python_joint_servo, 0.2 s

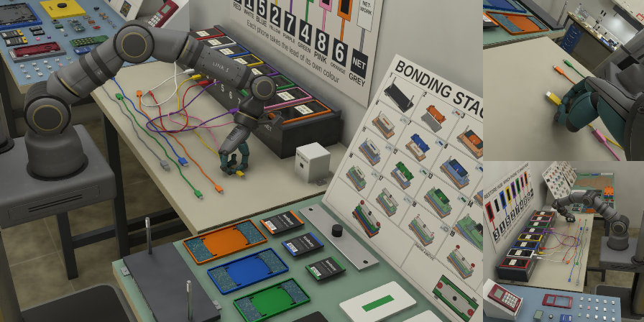R joints 14 48 -14 71 -14 89 159, 431 -250 -4, 6 -21 -98, -100 -5 -5, 0, tips 15 33 89, 16 45 90, 6 36 56. Torso joints 473. Base. Camera -144 -1317 802, 41 74 -54, 88 -47 2
arm.servo_j([0.240, 0.837, -0.251, 1.235, -0.242, 1.546, 2.781])
arm.gripper.move(0.000)
arm.move_thumb(0.015, 0.033, 0.089)
arm.move_index(0.016, 0.045, 0.090)
arm.move_middle(0.006, 0.036, 0.056)
torso.move(0.473)
base.move(0.000, 0.000, 0.000)

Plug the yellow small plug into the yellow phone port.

arm.servo_j([0.239, 0.832, -0.251, 1.233, -0.242, 1.552, 2.779])
arm.move_thumb(0.018, 0.050, 0.077)
arm.move_index(0.020, 0.029, 0.078)
arm.move_middle(0.006, 0.036, 0.054)
